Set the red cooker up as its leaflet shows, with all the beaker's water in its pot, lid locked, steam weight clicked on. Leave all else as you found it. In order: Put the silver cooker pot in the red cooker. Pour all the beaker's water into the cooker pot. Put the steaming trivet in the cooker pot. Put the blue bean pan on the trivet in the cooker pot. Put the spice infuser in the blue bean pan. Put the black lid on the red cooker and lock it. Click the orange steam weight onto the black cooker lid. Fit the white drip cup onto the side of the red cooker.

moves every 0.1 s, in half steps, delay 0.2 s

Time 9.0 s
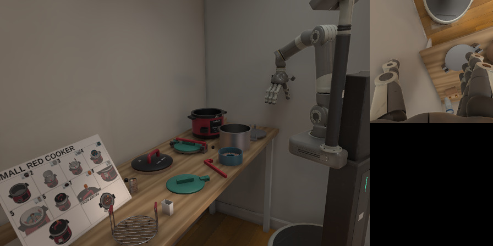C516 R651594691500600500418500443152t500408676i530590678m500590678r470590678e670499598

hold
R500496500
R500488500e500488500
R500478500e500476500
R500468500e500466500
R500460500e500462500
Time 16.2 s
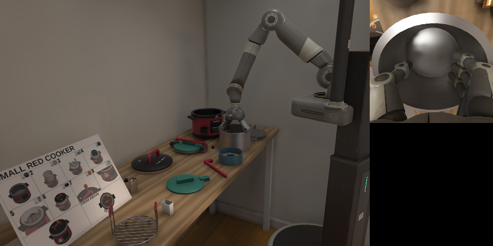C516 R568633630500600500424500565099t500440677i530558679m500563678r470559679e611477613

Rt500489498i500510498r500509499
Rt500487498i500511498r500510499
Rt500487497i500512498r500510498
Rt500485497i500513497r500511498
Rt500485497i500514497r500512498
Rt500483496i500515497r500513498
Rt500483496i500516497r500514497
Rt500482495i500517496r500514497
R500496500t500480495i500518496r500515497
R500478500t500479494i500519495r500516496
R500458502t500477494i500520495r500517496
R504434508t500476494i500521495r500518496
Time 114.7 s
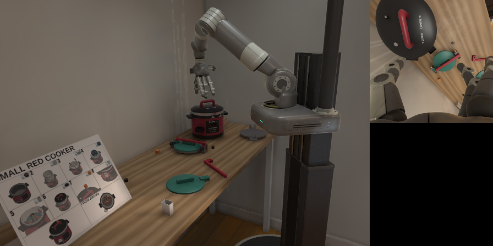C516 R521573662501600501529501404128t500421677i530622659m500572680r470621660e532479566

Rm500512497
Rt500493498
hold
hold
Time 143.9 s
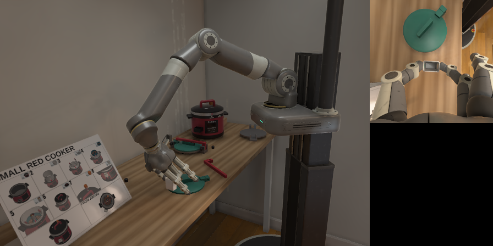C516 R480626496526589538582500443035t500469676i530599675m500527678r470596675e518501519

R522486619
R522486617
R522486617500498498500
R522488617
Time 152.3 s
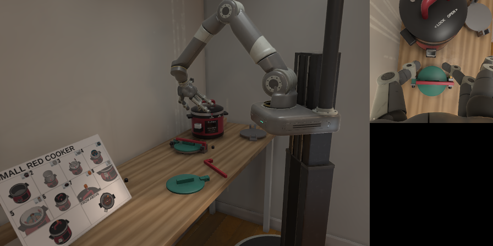C516 R508593651525588540585499448052t500461676i530623659m500536678r470622659e554468583

Ri500503497
hold
hold
hold
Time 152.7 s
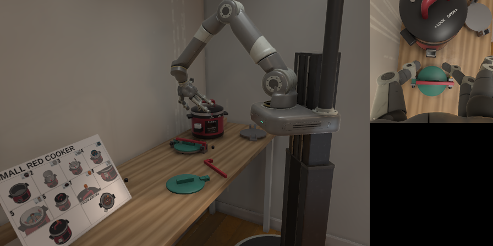C516 R508593651525588540585499448052t500461676i530623659m500536678r470622659e554468583

hold
hold
hold
hold
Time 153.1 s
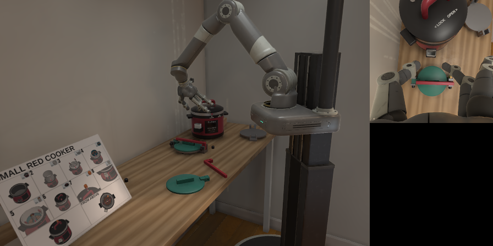C516 R508593651525588540585499448052t500461676i530622659m500536678r470622659e554468583

done
